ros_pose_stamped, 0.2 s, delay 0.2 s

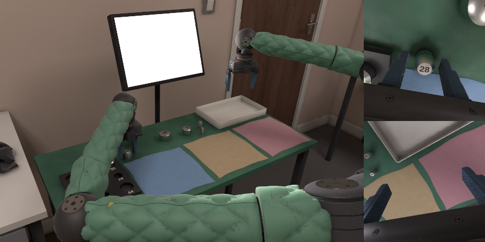R 893 30 202, 0 0 -100, 0 -100 0, 110. L 775 553 25, 0 0 -100, 26 -96 0, 48. Base. Camera -249 696 727, 83 -29 -48, -31 -95 4
right_pose: {position: {x: 0.8927, y: 0.0295, z: 0.2021}, orientation: {x: 1.000, y: 0.000, z: -0.001, w: 0.001}}
right_gripper: {position: 0.1100}
left_pose: {position: {x: 0.7746, y: 0.5530, z: 0.0254}, orientation: {x: 0.991, y: 0.134, z: 0.000, w: 0.002}}
left_gripper: {position: 0.0476}
base: {forward: 0.0000, left: 0.0000, turn_left: 0.000}

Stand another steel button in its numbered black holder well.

right_pose: {position: {x: 0.8926, y: 0.0296, z: 0.2021}, orientation: {x: 1.000, y: 0.000, z: 0.000, w: 0.001}}
left_pose: {position: {x: 0.7740, y: 0.5525, z: 0.0252}, orientation: {x: 0.991, y: 0.133, z: 0.000, w: 0.002}}
left_gripper: {position: 0.0000}
